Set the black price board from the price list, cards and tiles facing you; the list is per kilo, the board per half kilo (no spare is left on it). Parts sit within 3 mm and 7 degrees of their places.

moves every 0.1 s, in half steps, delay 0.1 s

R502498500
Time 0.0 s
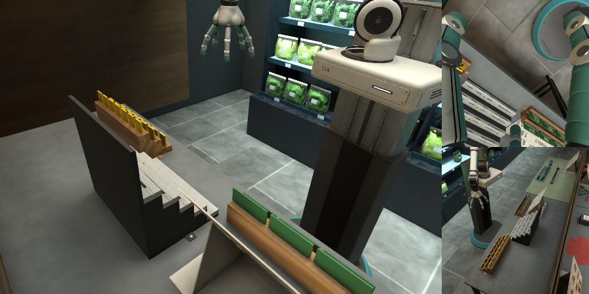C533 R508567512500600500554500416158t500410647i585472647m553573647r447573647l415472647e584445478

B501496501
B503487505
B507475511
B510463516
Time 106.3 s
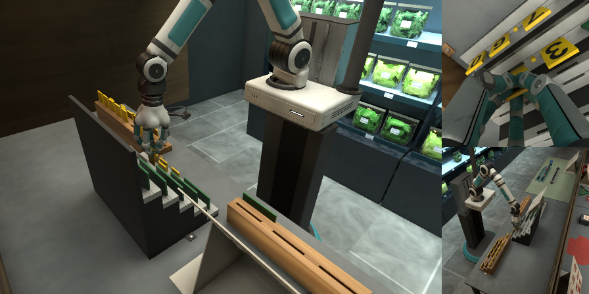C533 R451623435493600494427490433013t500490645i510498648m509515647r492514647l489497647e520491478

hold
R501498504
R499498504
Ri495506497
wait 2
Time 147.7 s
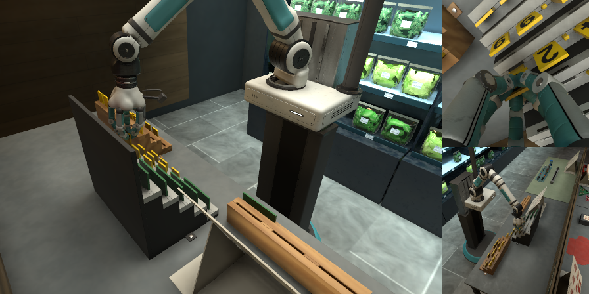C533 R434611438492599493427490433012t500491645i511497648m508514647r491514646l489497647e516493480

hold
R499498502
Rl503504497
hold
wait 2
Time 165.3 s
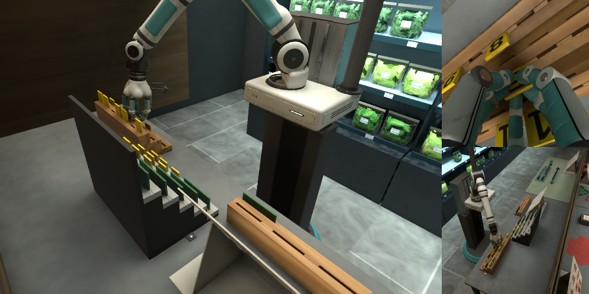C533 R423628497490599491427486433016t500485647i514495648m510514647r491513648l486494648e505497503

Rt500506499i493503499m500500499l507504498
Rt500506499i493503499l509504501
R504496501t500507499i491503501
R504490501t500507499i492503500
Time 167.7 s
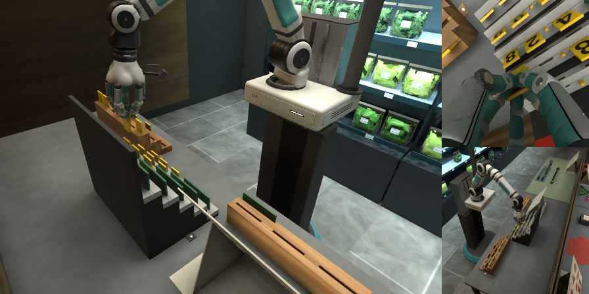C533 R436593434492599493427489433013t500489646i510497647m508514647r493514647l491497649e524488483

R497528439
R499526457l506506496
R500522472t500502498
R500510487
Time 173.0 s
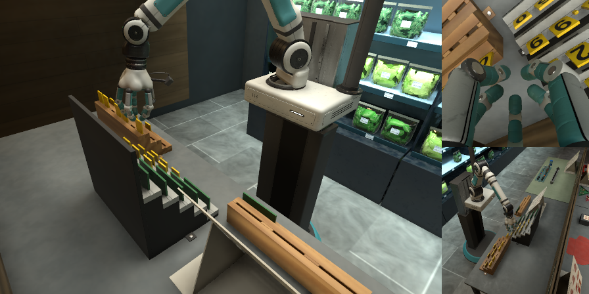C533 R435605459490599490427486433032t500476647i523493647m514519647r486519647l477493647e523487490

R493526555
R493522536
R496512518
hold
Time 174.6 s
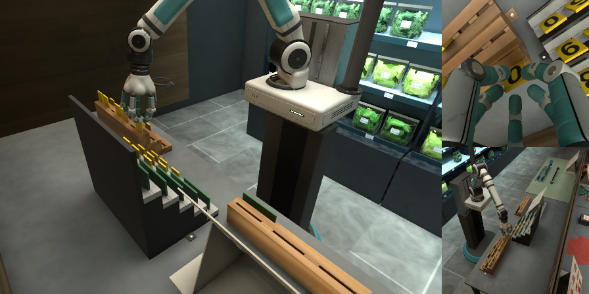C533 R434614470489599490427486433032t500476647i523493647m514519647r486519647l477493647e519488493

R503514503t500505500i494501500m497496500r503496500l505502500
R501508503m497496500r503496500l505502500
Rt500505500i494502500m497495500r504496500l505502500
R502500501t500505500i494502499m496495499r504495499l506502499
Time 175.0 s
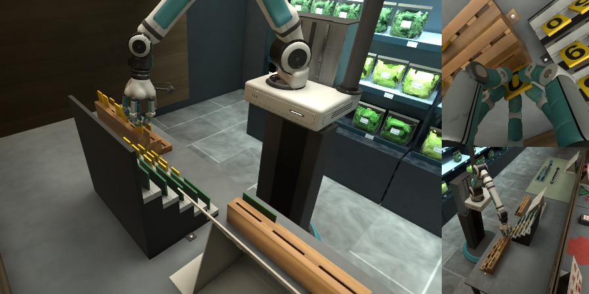C533 R434617470489599490427486433023t500481647i518494647m512516647r488515647l481494647e517490493

Rt500505500i494502499m496495499l506502499
Rt500505500i494502499m499499499r500499499l506502499
Rt500505500i494503500l505502500
Rt500505500l505502500
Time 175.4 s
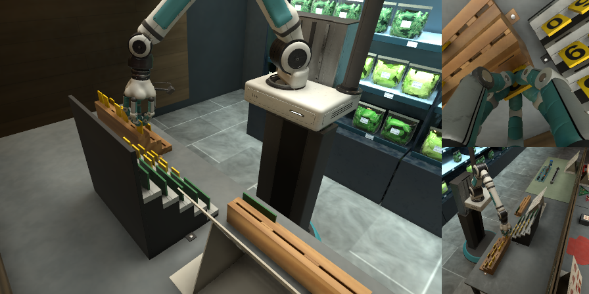C533 R434617470489599490427486433015t500487647i513495647m510514647r490514647l487495647e517490493

Rt500505500i494503499r500499500l505503500
Rt500506499i491503501m500499500r500499500l506503499
R502492501t500507499l509503501
R502484501t500504497i492503496m498496498r502496498l508502498
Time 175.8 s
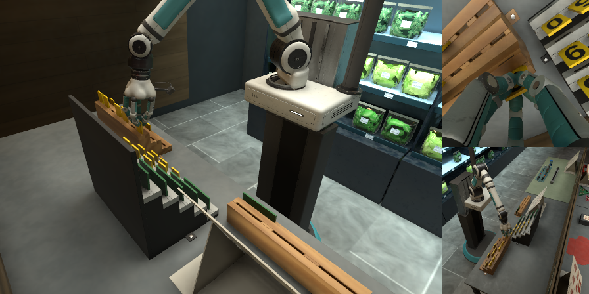C533 R434617470490599490427486433016t500490648i510497651m510516647r490516647l489497649e517490493

R502476501t500505496i492503492m497494497r503494497l507502494
R501470498
R504464489i493502493r503494497
R505460474
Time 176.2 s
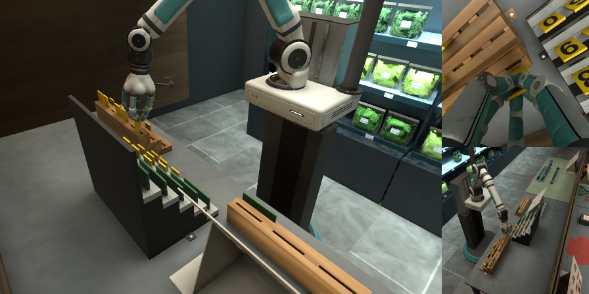C533 R434612469489599490427486433013t500491647i509498648m509515647r491515647l490497648e519488493

R499456455i493502496
R490454439501500498500t500503498
R482456427501500496500i494502496
R476460419l505502497
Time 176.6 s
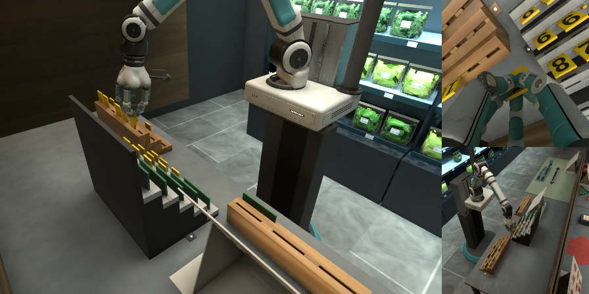C533 R433602458490599491427487433013t500491647i510498648m509515647r491515647l490497647e522487491

R475470416503500499500i494503496
R475480416
R480496427
R486508440500500500500l505503497
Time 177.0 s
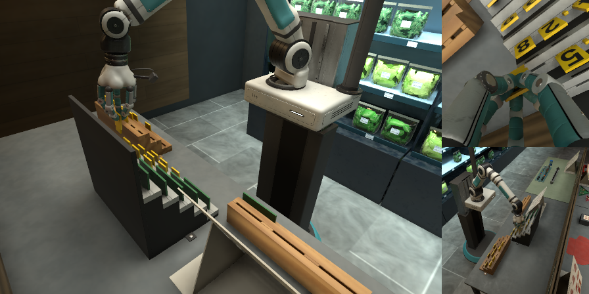C533 R427597440491599493426489433013t500491646i510498648m509515647r491515647l490497647e518491484

R492514457t500503498
R497514473498500499500i495503497l504503497
R500508487
hold
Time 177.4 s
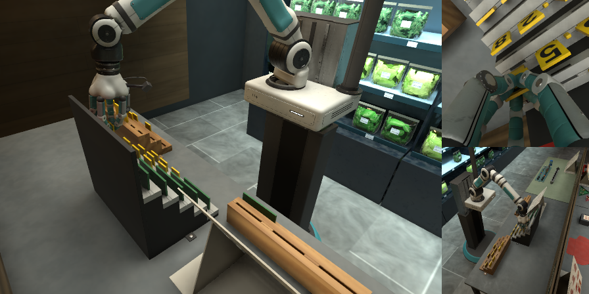C533 R425600431492599493426489433013t500491646i510498648m509515647r491515647l490497647e513496478

hold
hold
Rt500502498
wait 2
Ri496504497
R501500503500498500500
R501506504499494497500l503503498
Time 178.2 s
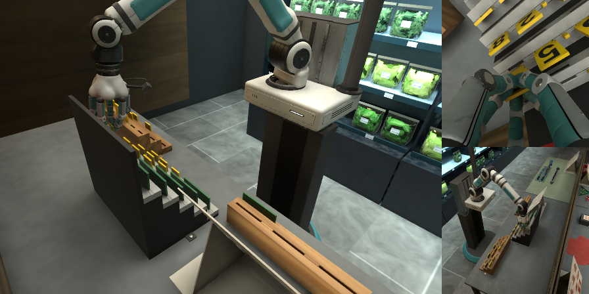C533 R425600431492599492426489433014t500490645i510498648m509515647r491515647l490497647e513496478

R501510504499494496500
R501512504
R502512501
R500512500
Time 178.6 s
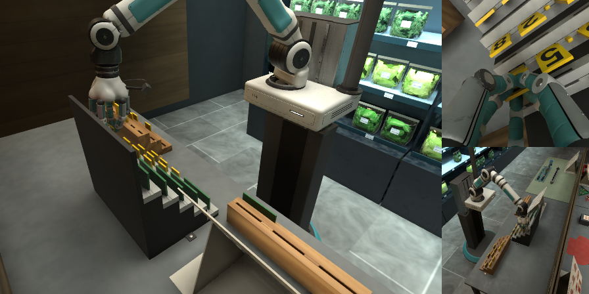C533 R425602431494600492428490431014t500490645i510498648m509515647r491515647l490497647e512497478

R499512497499500502500
R497514497496500505500l503504498
R498514499496500505500
R499506502497500503500l503504497
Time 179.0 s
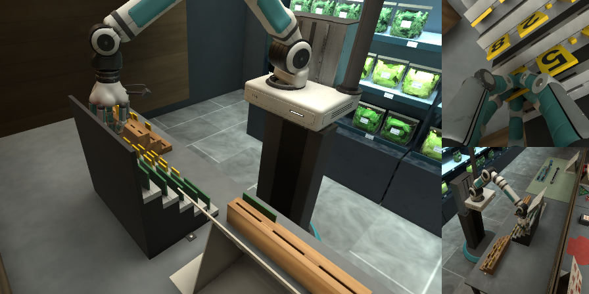C533 R425605431493599492428489431014t500490645i510498648m509515647r491515647l490497647e511498477

hold
hold
Rt500502499i497504497l502504498
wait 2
Rt500499499i500503498m499496498r501496498l499503499
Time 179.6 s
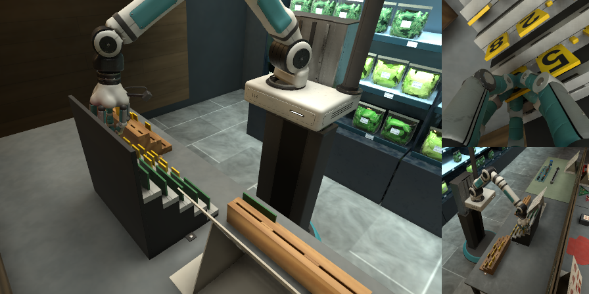C533 R424606430491599490429487431014t500490645i510498647m509515647r491515647l490497647e511498477

Rt500492500i508501500m502500499r498500499l492501500
Rt500485501i515499501m505503500r496504500l485499501
Rt500485501i516498501m505504500r495505500l484499501
Rt500491501i513497501m505504501r494505501l487498501
Rt500497500i507497500m504504501r494505502l493497500
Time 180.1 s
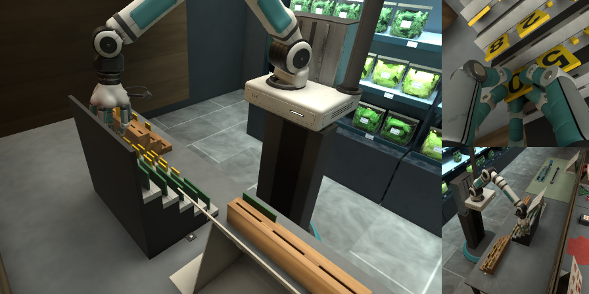C533 R425607431491599490429487431025t500477646i521496647m511516646r490516645l479496647e511498477

R498494499t500501500i500498500r495505502l498497500
R498488499t500501500m503504501r496506503l502499500
R500478500i497500499m502504501l503500500
R501470503r498506502
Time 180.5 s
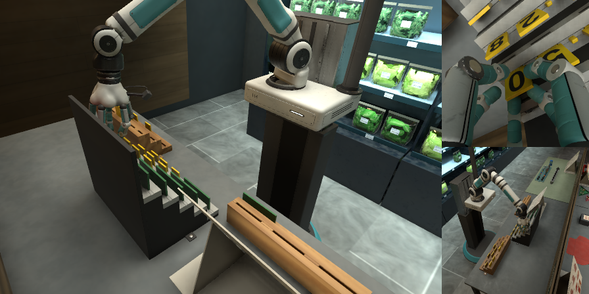C533 R424606430491599490429487431032t500475646i526494647m515518646r485517646l473493647e511497478

R500472517t500501500m499500500l502500499
R500480540i499499500r501499500l502500500
R498486565i499499500m498498500r502497499
R494492585t500501501i498499500l501499500
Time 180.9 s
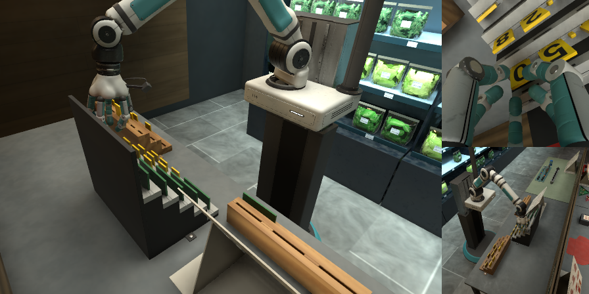C533 R424601434491599490429487431036t500476646i524494646m515520647r484523648l476493646e513495480

R491498595
R491502601
R490506605500502500500
R488508604
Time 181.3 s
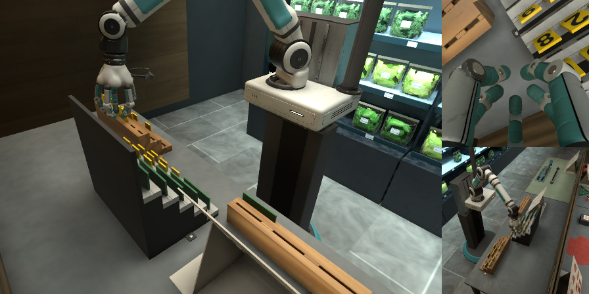C533 R423600451491599490429487431032t500477647i523493646m514519647r486520647l477493647e515492488

R486512603
R486516603502502501500
R486518603
R485520601
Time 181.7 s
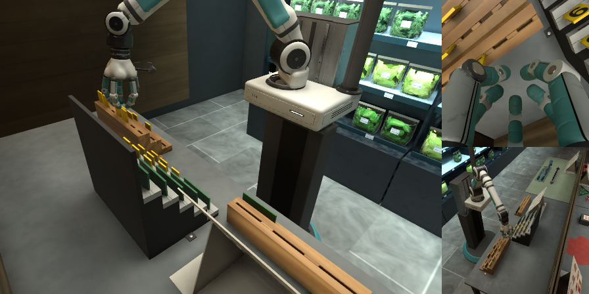C533 R419602473491599489428486432032t500477647i522493646m514519647r486520647l477492646e513492496

R481524598501500503500
R478528596
R475534593502502501500
R472538588
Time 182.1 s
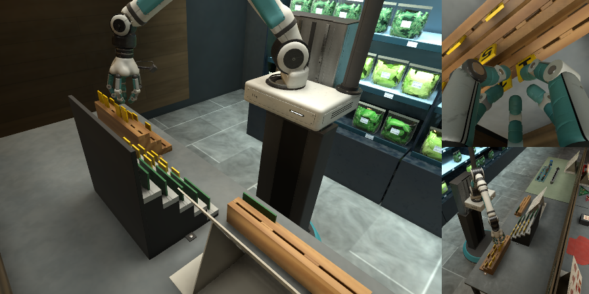C533 R415609498490599490428486432032t500477647i522493646m514519647r486520647l477492646e509495504

R473542573
R472542558
R476536538
R482528521
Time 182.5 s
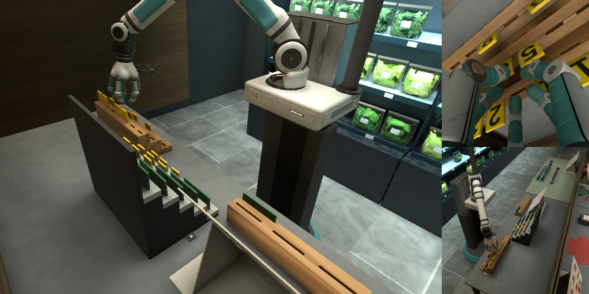C533 R408618514491599490427486433032t500477647i522493646m514519647r486520647l477492646e500502510

R490514509
R499504504
hold
hold
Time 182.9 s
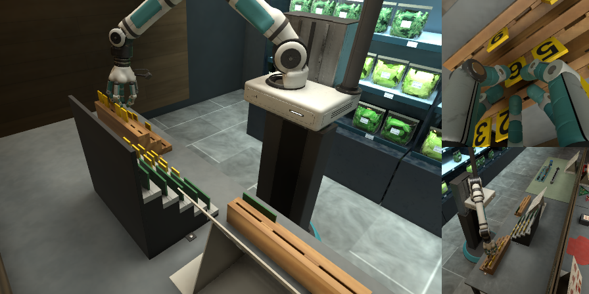C533 R405622517490599490427486433032t500477647i522493646m514519647r486520647l477492646e497506512

hold
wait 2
R505496498
hold
hold
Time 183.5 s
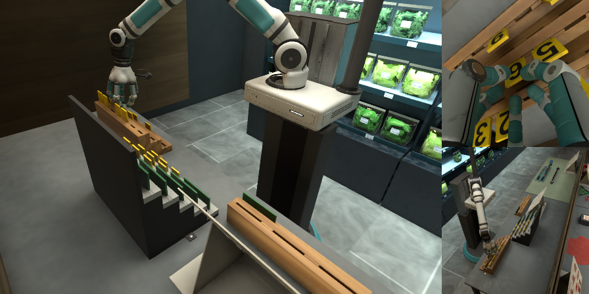C533 R405622517490599490427486433032t500477647i522493646m514519647r486520647l477492646e497506512

hold
R504508501
R503518503499502502500
R503520503
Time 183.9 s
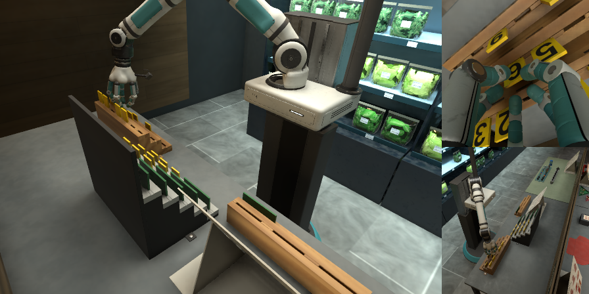C533 R405623517490599490427486433032t500477647i522493646m514519647r486520647l477492646e497506512

R504518501t500502500i499500500m499498500r501498500l501501500
R504512499t500506500i496501500m497496500r503496500l504502500
R503506499m497496500r503496500
R503502499t500506500i496502500m497495500r503495500l505501500
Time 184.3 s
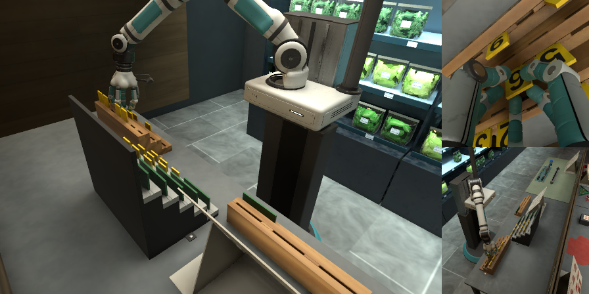C533 R405627517490599490427486433030t500478647i522493646m513518647r486519647l478493647e495508512

Rt500506500i496502500m497495500r503495500l505501500
Rt500506500i496502500m496495500r503495500l505501500
Rt500506499i495502500m499499499r504495499l505502500
Rt500506500i495502500r501499499l505502500
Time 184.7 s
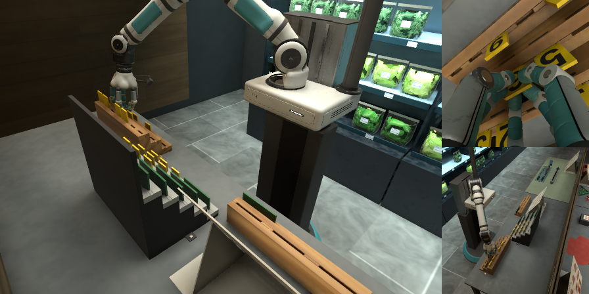C533 R405628517490599490427486433015t500487647i517494647m510513648r490514647l483494647e495508512

Rt500506500i494502500l506503500
Rt500505500i494503499l506503499
R502496501t500505499i493503499l507503499
R502490501i492503499l509503500
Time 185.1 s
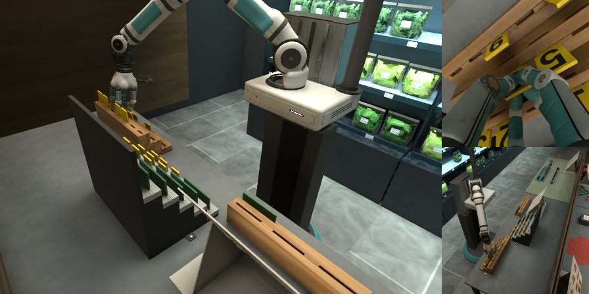C533 R405628517490599490427486433012t500492648i513495648m510514647r491514647l487495648e495508512

R504484501t500503499i490503500l510503500
R504474499t500504498i490503498m498496498r502495498l510503497
R504468499t500506496i491503493m497494497r504493496l509503492
R506458500
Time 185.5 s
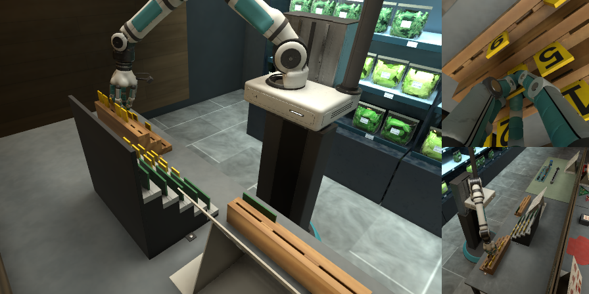C533 R405625517490599490427486433013t500493648i511496651m510515647r490515648l489496652e496507512

R512446502r503494497
R520428497i493502495l508503495
R527418484499500502500t500507497i488504493m496492496r504491496l512504493
R529414466t500510495i484505490m493489493r507488493l517505490
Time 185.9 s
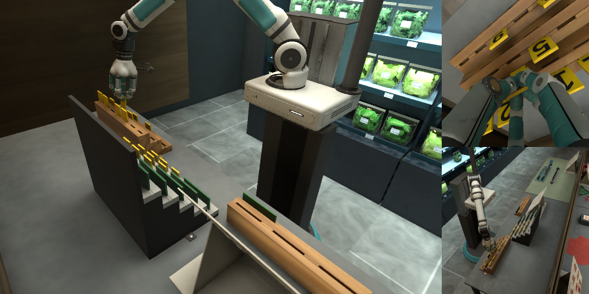C533 R407614517489599490427486434009t500495646i511497648m509514646r492514646l489497649e502501511

R534418448497500501500
R535428432l516505490
R535440421497498501500
R533452414m495490494
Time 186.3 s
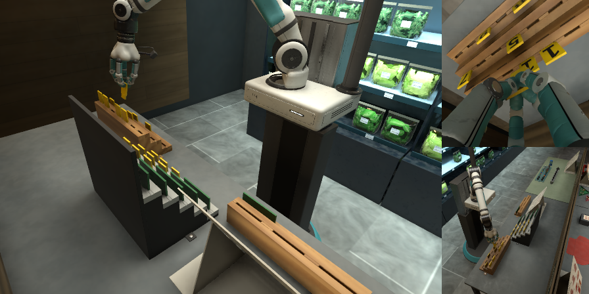C533 R414597506488599489427484434007t500496646i511497648m508513646r492513646l489497648e514491507

R533460410497500501500
R532468407
R530472405497500501500
R529478402497500503500
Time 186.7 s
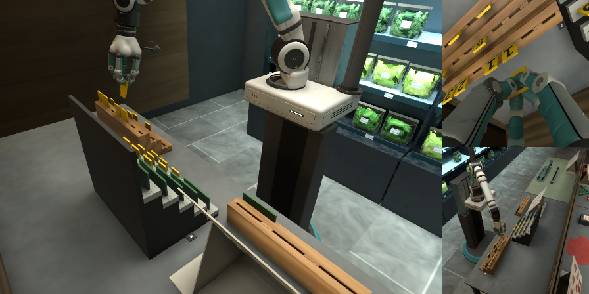C533 R421588487486598488427482434007t500496646i511497648m508513646r492513646l489497648e523486500

R529484402
R529488402497500501500
R527490401497500503500
R526494401
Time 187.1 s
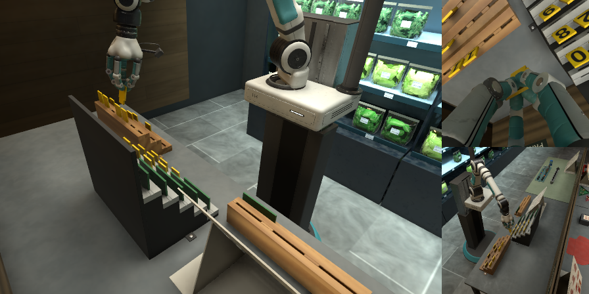C533 R427584465485598487428480434007t500496646i511497648m508513646r492513646l489497648e528484495

R526498401496498501500
R526500401496498501500
R526500401497500503500
R526502401r506488493
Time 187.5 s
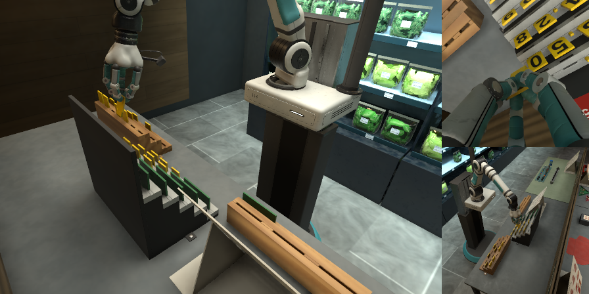C533 R432584443484598485428478434007t500496646i511497648m508513646r492513646l489497648e529484489

R526506401497500501500
R523510402497500501500
R519512407497500501500
R517512419497500501500
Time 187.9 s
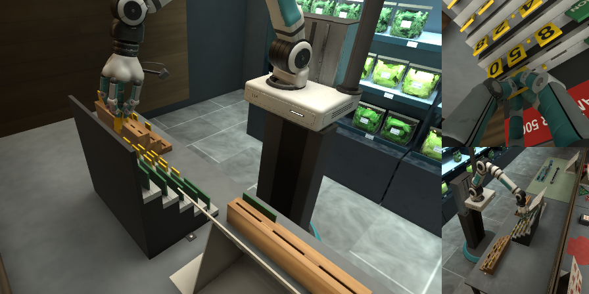C533 R436585423482597485428477434007t500496646i511497648m508513646r492513646l489497648e528486481

R515512431
R510512450497500501500
R505512468
R503506486
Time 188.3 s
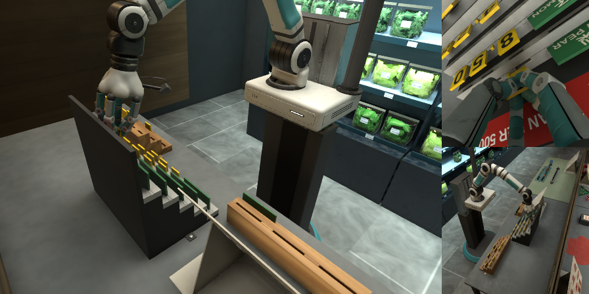C533 R440589404481597484428476435007t500496646i511497648m508513646r492513646l489497648e526490474

R501500496
Rm495489494
hold
hold
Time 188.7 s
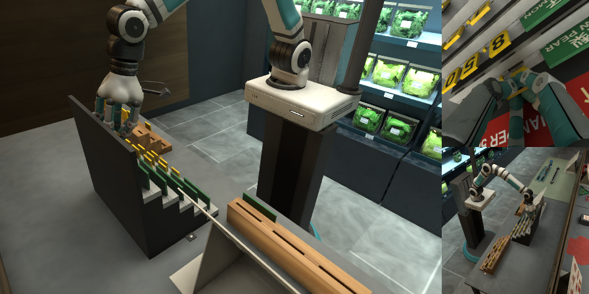C533 R440590402481597484428475435007t500496646i511497648m508513646r492513646l489497648e525491473

hold
R500498506
hold
hold
R499498504
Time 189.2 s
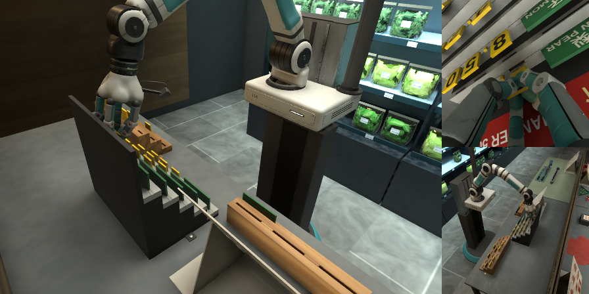C533 R440590403481597483428475435007t500496646i511497648m508513646r492513646l489497648e525491473

hold
hold
R503502503502496494500
R503504503505494491500
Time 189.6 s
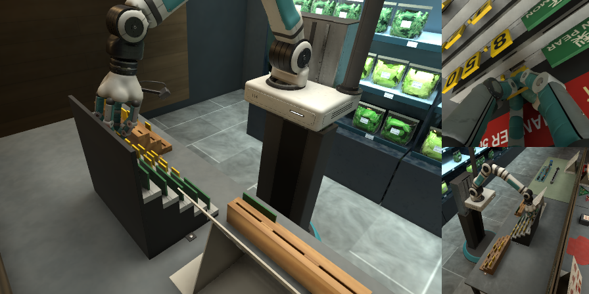C533 R440590403481597483428475435007t500496646i511497648m508513646r492513646l489497648e525491473

R499508502
R497510501503500499500r505488493
R499510502
R502508501497500501500
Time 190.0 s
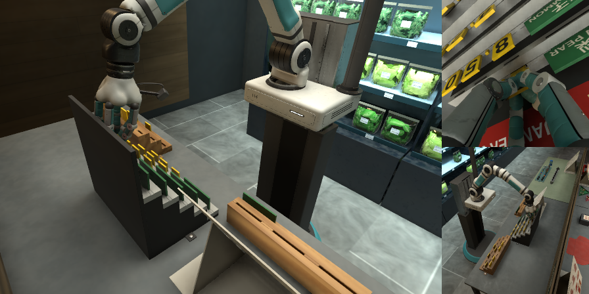C533 R440592403486598486429480432007t500496646i511497648m508513646r492513646l489497648e523493471

R498506499491500507500
R496504499486500516500
R496506499482500519500m496489494
R496510499483500517500
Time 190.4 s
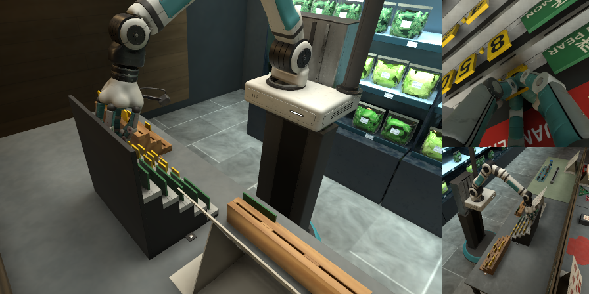C533 R439594402478595479431470434007t500496646i511497648m508513646r492513646l489497648e524491473

R494512498486500516500
R492512497486500516500
R494510498490500511500
Rm496487493r505486492
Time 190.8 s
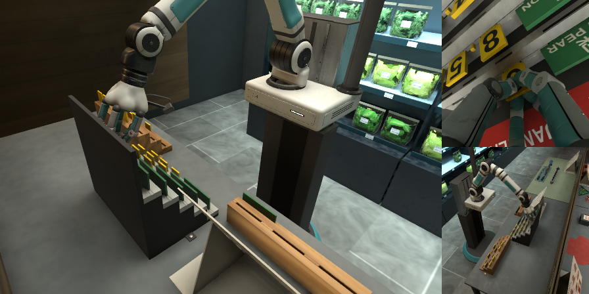C533 R438595401468590470435456438009t500496647i511495648m508515647r492515647l490495648e527489475

R496500499m496486493
Rr505485492
Rt500507496i489505493m497490495r504489494l511506493
Rt500502499i496502498m499496498r501496498l504502498
Rt500499500i501500500m500501500r500501500l499500500
hold
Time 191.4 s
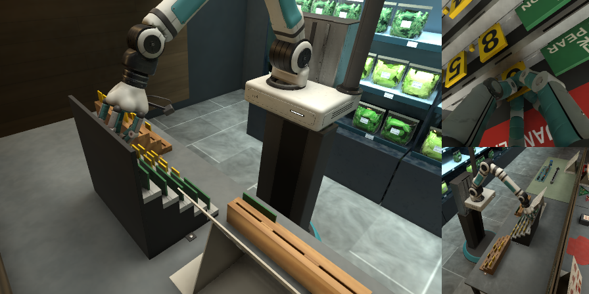C533 R438596401467589469435455438010t500496647i511495648m508516647r492515647l489495648e527489475

Rt500500499m501500499r499500499
Rt500500499i500500499m501500499l500500499
Rt500498500i502499499m503502500r497502500l498500499
Rt500492500i505499498m506504500r494504500l495499498
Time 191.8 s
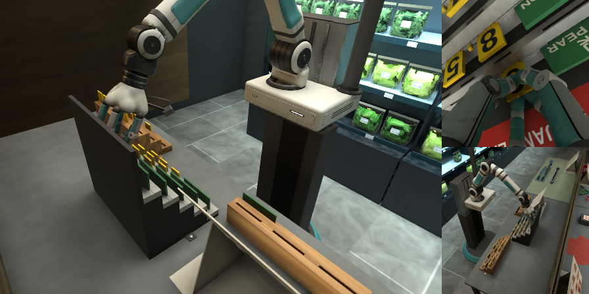C533 R438596401467589469436455438014t500493647i513494649m509517647r492517647l487494649e527489475

Rt500488501i507499499m509507500r491507500l492499498
Rt500486500i508498499m511511499r489511499l489499497
Rt500490500i506499500m511512500r489513500l493499499
Rm510513501r490513501l497500501
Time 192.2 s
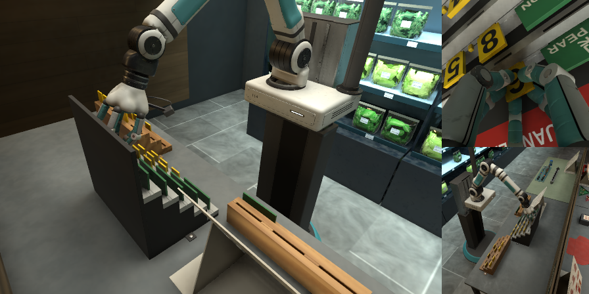C533 R438596401467589469436454439027t500482647i519493647m515519645r486518645l480493646e528488475

R494494498i501500500m508512502r492513502l500500501
R492488497m506512503r493513503
R492480497m504511503l501500500
R492470497m503511503r496513504
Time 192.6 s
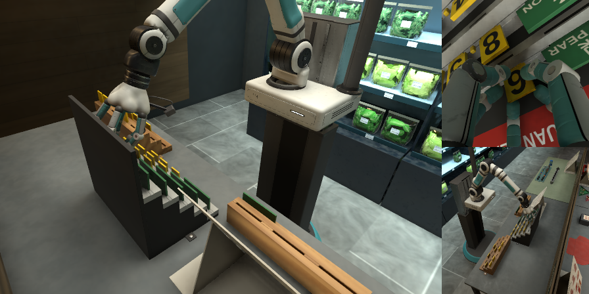C533 R439596401467589469436454438040t500477647i523493647m521523644r481522644l477493647e528488476

R492464499
R489472519m501510503r498512504
R488484545501500498500m499509503r499511504
R487498572m497507502r500509503
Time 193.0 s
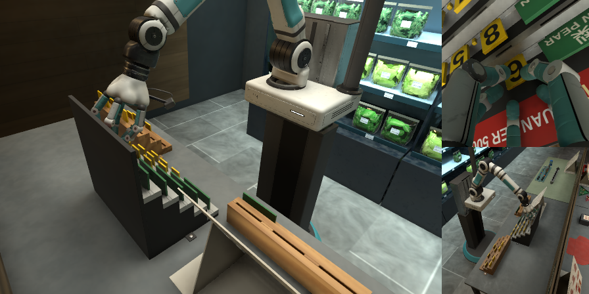C533 R439591402467589468436454439045t500477647i522493647m524526646r478525646l477493647e530487478

R489510594504500495500m496497500r503499500
R490514605504500495500m495492499r505492498
R489516607506500496500m496490498r505489498
R487520606506500494500m497492499
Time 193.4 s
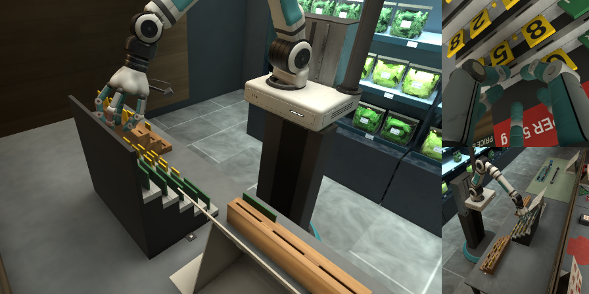C533 R436593421469590470435457438049t500477647i522493647m520531648r480531648l477493647e531484485

R487524606506502494500m497495499r503494499
R487526606506502494500m498496500
R485526605506500494500m498497500r502497500
R485528605506500494500m498497500r502497500
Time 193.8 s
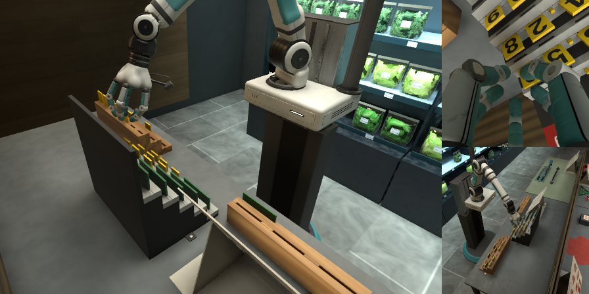C533 R433598444473593474433462436037t500477647i522493647m517523647r484523647l477493647e529484491

R485530605506502494500r502497500
R484530603507502492500m498498500
R484530603507500492500
R482532602508500495500
